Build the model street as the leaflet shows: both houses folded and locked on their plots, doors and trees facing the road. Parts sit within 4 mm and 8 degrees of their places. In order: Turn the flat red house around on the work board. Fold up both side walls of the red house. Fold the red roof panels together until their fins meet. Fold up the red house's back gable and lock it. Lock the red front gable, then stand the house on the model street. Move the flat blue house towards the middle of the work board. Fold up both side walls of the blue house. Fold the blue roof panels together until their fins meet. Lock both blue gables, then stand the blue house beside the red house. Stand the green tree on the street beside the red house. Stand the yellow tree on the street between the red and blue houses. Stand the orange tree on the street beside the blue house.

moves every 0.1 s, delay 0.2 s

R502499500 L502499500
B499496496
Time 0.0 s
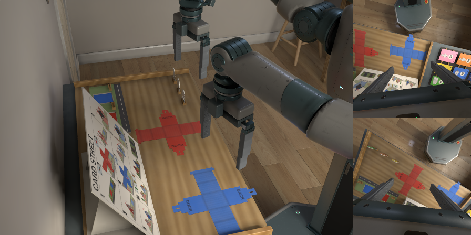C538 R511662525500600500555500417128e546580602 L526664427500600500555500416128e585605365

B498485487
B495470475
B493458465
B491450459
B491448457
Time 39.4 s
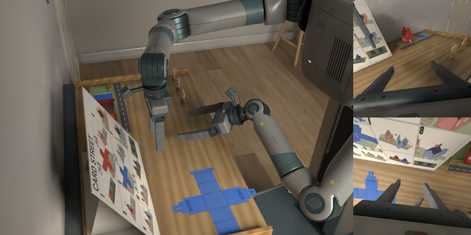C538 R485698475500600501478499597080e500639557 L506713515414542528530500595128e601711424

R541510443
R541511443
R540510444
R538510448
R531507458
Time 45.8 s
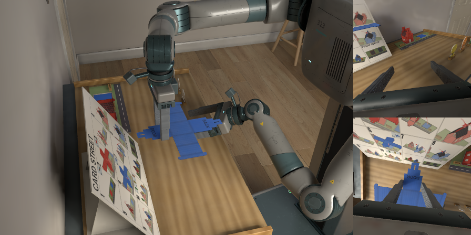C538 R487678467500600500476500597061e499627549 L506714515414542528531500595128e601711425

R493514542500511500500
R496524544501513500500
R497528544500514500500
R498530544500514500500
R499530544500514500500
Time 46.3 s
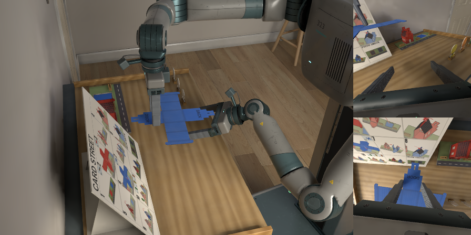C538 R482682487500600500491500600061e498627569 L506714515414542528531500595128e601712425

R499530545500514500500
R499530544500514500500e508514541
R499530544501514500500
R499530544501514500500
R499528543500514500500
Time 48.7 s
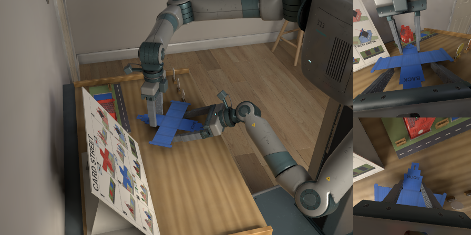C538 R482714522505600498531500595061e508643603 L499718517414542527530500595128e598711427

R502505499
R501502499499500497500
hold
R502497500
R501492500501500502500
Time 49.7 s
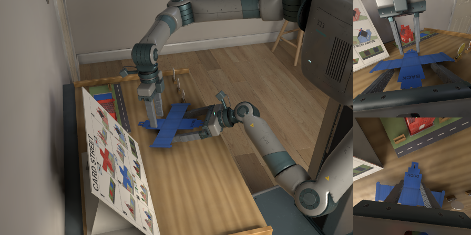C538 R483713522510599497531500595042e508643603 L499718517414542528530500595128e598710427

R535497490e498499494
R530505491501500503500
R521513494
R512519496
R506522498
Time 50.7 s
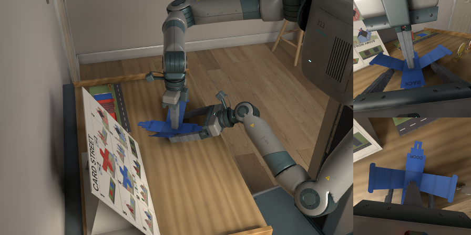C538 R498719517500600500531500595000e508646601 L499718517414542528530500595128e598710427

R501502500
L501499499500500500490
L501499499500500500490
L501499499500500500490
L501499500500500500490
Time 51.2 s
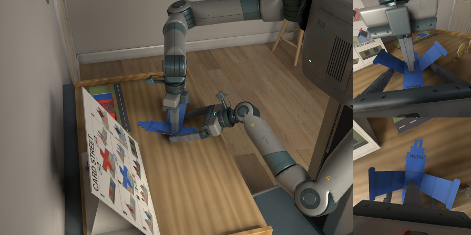C538 R498721517500600500531500595000e508647601 L499718517414542528531500595126e598710427

L501499500500500500490
L501499500501500500490
L501499500501500500490
L501499499500500500490
L501499499500500500490
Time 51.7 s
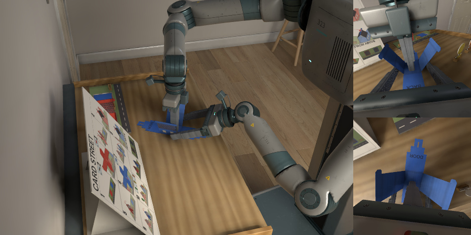C538 R498721517500600500531500595000e509647601 L499718517414542528530500595098e598710427

L501499499500500500490
L501499500500500501490
L501499500500500501490
L501499500500500500490
L501499500500500500496
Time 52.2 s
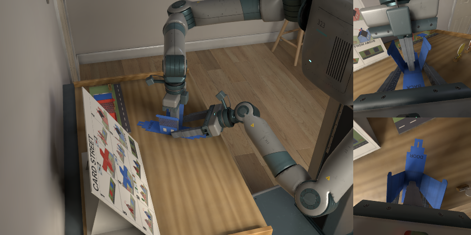C538 R498721517500600500531500595000e509647601 L499718517414542528530500595077e598710427

hold
hold
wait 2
R500484500
R498466500
R495444500 L501499499
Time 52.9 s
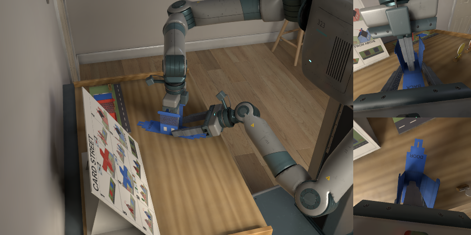C538 R498721517500600500531500595000e508647601 L499718517414542528530500595065e598710427

R495436501
R495440501
R496451501
R497468501
R499482500500500499540
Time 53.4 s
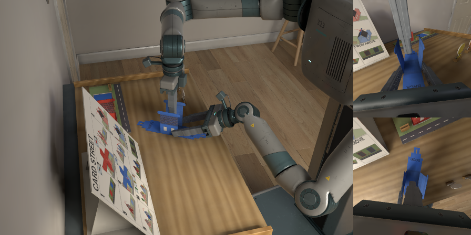C538 R496702517499600500531500595000e507638602 L499718517414542528531500595065e598710427

R501493500500500499540
R501497499500500500540
R501498500500500500540
R501499499500500500540
R501499500500500500520
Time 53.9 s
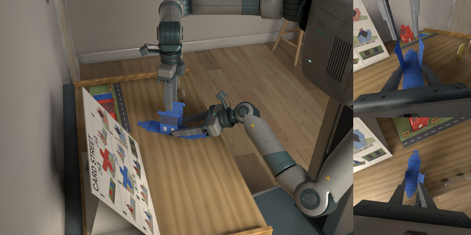C538 R495693518500600500531500595043e506634601 L499718517414542528531500595065e598710427

hold
hold
R502501499
R502511499
R502522499
R501524500
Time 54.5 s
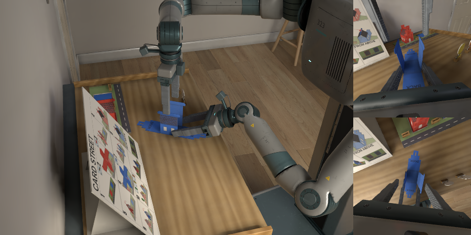C538 R495693518500600500531500595092e506634602 L499718517414542528531500595065e598710427

R501519500
R501510500
R502505499500500501472 L503498499500500500505
L515497496
L526496493e516507491
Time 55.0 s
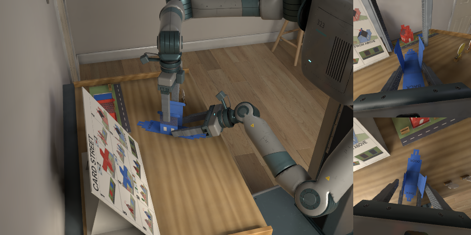C538 R495702518500600500531500595091e507638602 L499718517414542528530500595065e598710427

R501499500e499497499 L527496492e518507491
L520497494
L511497496
hold
hold
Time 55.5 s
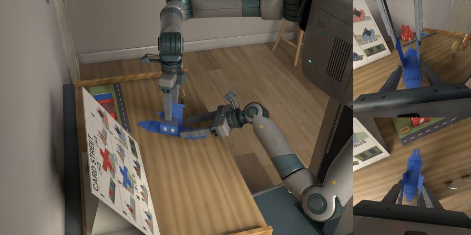C538 R495702518500600500531500595064e507637602 L507717515414542528531500595070e604713424

hold
L501499500500500500460
L501499500500500500460
L501499500500500500460
L501499499500500500485
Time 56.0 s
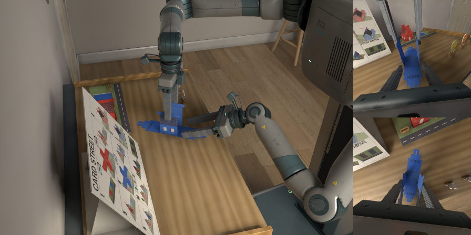C538 R495702518500600500531500595064e507637602 L508717514414542528531500595052e604713424

hold
hold
L499499500
L486499505
L473499509
L472499509
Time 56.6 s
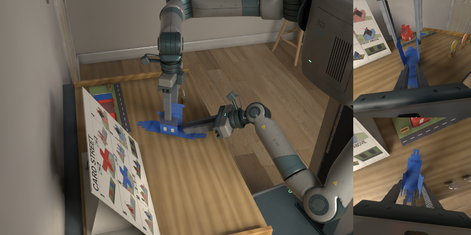C538 R495702518500600500531500595064e507637602 L508717514414542528531500595022e604713424

L481499505
L493499502
L499498500500500500515
L501498500
hold
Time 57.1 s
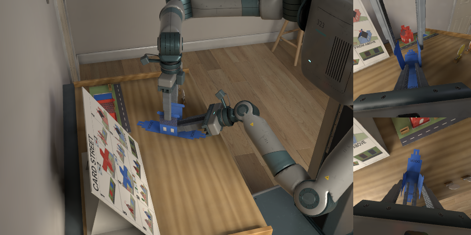C538 R495702518500600500531500595064e507637602 L499717517414543527530500595022e598710428

hold
R501499499500500500490
R501499499500500500490
R502499499500500500490
R502499500500500500490
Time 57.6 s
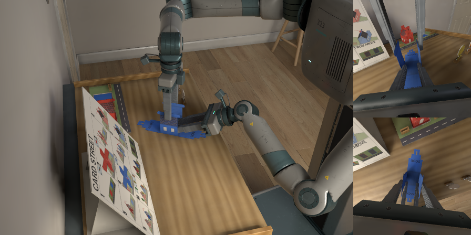C538 R495702518500600500531500595054e507637602 L498717517414543528530500595037e597710428

R502499500500500500490
R501499500500500500490
R501499499500500500490
R501499499500500500490
R501499499501500500490
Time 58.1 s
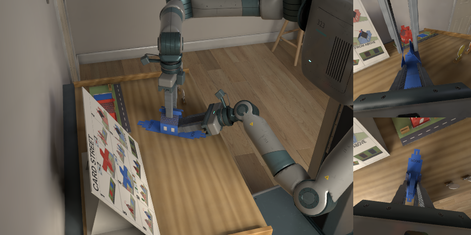C538 R495702518500600500531500595034e507637602 L499717517414543528530500595036e597710428

R502499500501500500490
R502499500500500500490
R502499500500500500492
R501499500500500500493
R501498499500500500495
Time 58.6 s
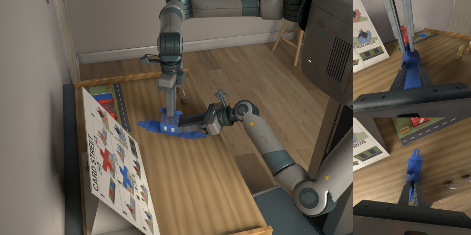C538 R495702518500600500531500595005e507637602 L499717517414543528531500595036e597710428

hold
hold
hold
R501499499
R501500499
hold
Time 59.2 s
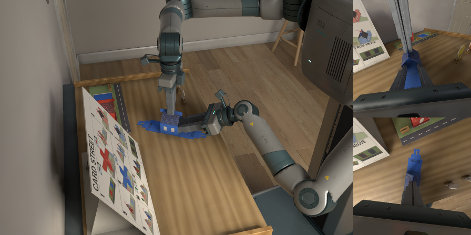C538 R495702518500600500531500595001e507637602 L498717517414543527530500595036e597710428

R501500500500500500510
R501500500500500500506
hold
hold
R501499499500500501495
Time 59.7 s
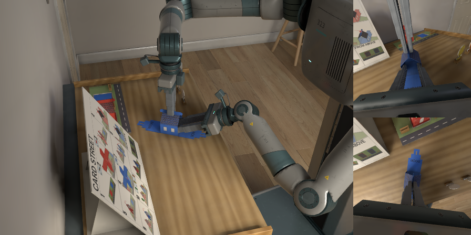C538 R495703518500600500531500595004e507638602 L498717517414543527530500595036e597710428

hold
L503499500500501501493
L511499497
L520499494
L531499490500500500500
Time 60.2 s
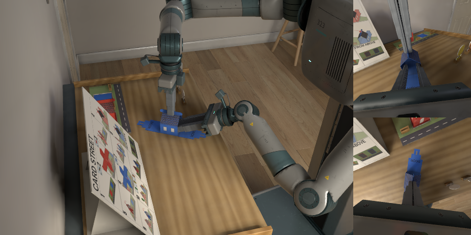C538 R495703518500600500531500595001e507638601 L499717517414542528531500595029e598710428

R502499500 L536500489
L532500490
L522501493
L512500496
L505500498500500500540
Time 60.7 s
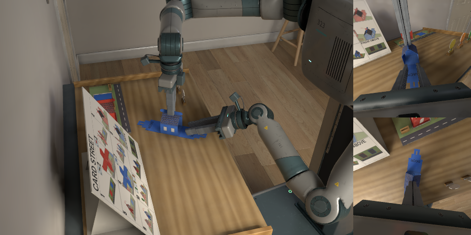C538 R495703518500600500531500595001e507638602 L511717513414542528531500595029e605713423

L502499500500500500540
L501499500500500500540
L501499500500500500511
hold
hold
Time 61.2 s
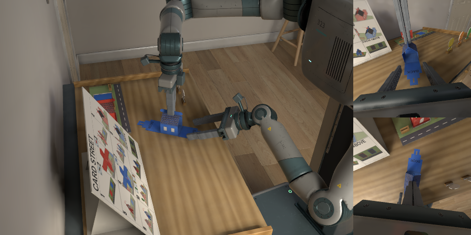C538 R495703518500600500531500595001e507638602 L512717513414542528531500595076e607713421

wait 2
R501482500
R502465500
R502453499
R502455499
R501467499
R501480500
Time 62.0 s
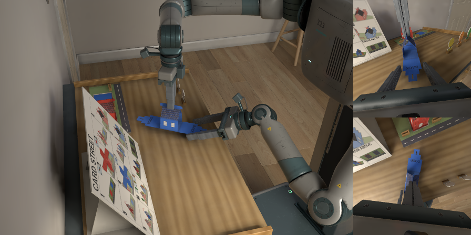C538 R495694518500600500531500595001e506634602 L512717513414542528531500595076e607713421

R501490500
hold
hold
R502499499 L502499500500500500460
L502499500500500500460
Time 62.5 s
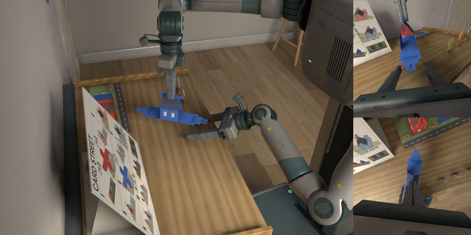C538 R495685518500600500531500595001e505629601 L512717513414542528531500595076e607713421

L502499500500500500460
L501499499500500500490
R501501500 L501499499500500501469
R501510500
R501520500
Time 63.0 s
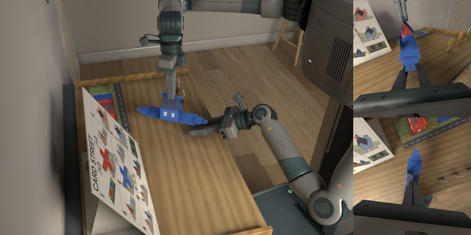C538 R495685518500600500531500595001e505629601 L513717513414543528531500595030e607713422

R502531500 L501497500e501502502
R502535499 L501494500
R501534499 L499487500
R501528499 L497481501
R501519500 L493479501
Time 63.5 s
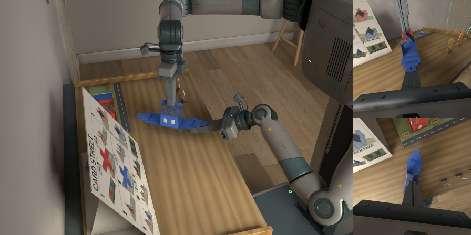C538 R495694518500600500531500595001e506634601 L512717513414542528531500595000e608714422

R501511500e501504501 L490480502
Re500499500 L489483503
L489487503
L489491503
L489495503
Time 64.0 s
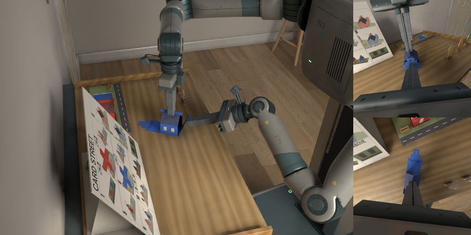C538 R495703518500600500531500595001e507638602 L509710514414542528531500595000e602711423

L490497503
L491498503
L492498502
hold
L495497501
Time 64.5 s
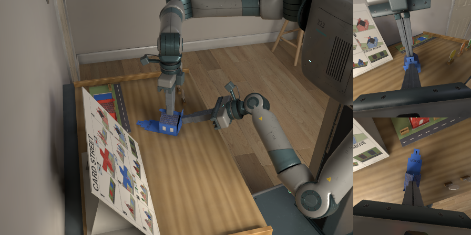C538 R494703518499600500531500595001e507637602 L505708515414542528531500595000e598709425

L497498500
L507501498
L517506495
L523517493
L524525493
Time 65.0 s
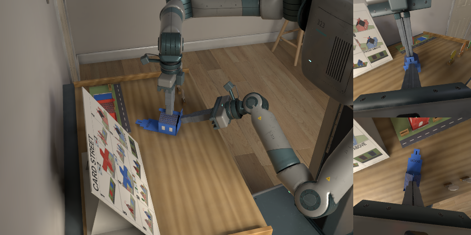C538 R494703518498600501531500595001e507637602 L505708515414542528531500595000e598709425

L517523495
L509512497
hold
hold
hold
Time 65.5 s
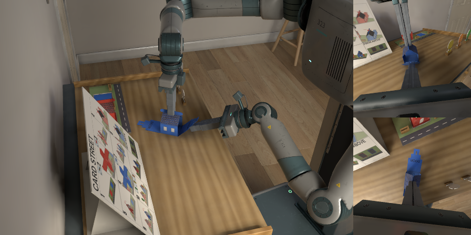C538 R495703518500600500531500595001e507637602 L512716513414542528531500595000e606713422

hold
hold
hold
R502500499 L501498499
hold
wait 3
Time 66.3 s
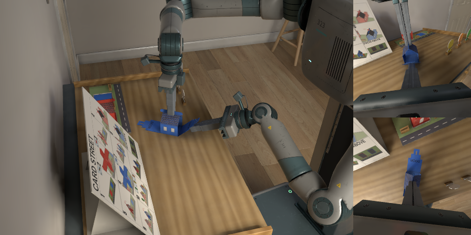C538 R495703518500600500531500595001e507638602 L512716513414542528531500595000e607713421

R501499501 L500493501
L498486502
L494481503e487497506
L491481503
L489484503
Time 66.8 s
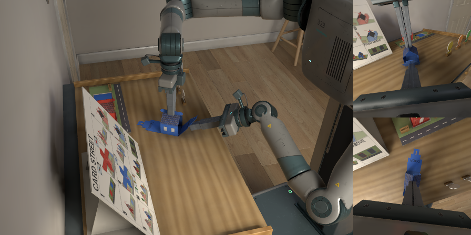C538 R495703518500600500531500595001e507638602 L512713513414542528531500595000e605712422

L489486503
L489491503
L490495503
L490497503
L490498503
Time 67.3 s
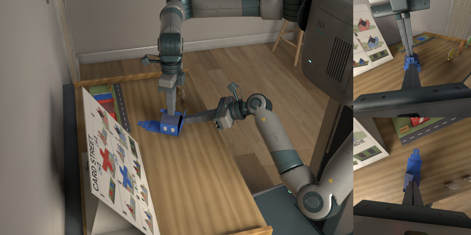C538 R495703518500600500531500595001e507638602 L507708515414542528531500595000e599711425

L493498502
L496499501
R504500499
L500500499
L509503496
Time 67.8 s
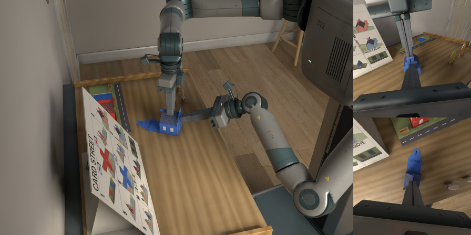C538 R495703518499600500531500595001e507638602 L504707516414542528531500595000e597709426

R504500499 L520508493
L527519492
L526525493
L518522495
hold
